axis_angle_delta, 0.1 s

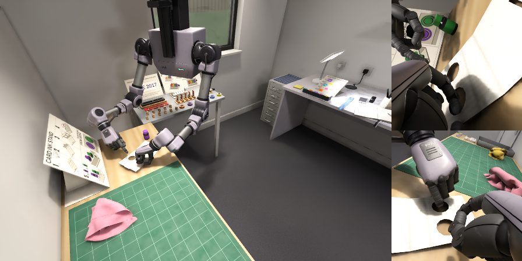R 495 -122 58, -23 22 -95, 60 80 4, 0, tips 33 78 94, 26 110 121, 5 40 64, -11 38 58, -27 36 55. L 522 30 8, 44 -5 -90, -13 99 -12, 3, tips 15 -32 109, 22 -56 110, 5 -45 63, -12 -42 56, -28 -40 52. Base. Camera 975 604 731, -71 -37 -60, -44 90 -3

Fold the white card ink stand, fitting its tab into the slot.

right position: 3.9 2.7 -0.3; rotation: -0.05 0.98 -0.20 5.1; thumb: 0.0 0.0 0.0; index: 0.0 0.0 0.0; middle: 0.0 0.0 0.0; ring: 0.0 0.0 0.0; little: 0.0 0.0 0.1
left position: -0.8 0.2 0.4; rotation: -0.02 -0.96 -0.27 5.5; gripper: 0.0; thumb: 0.3 -1.7 -0.8; index: -0.1 1.5 -1.0; middle: 0.0 0.0 0.0; ring: 0.0 0.1 0.0; little: 0.0 0.1 0.1
base: 0.0 0.0 0.0
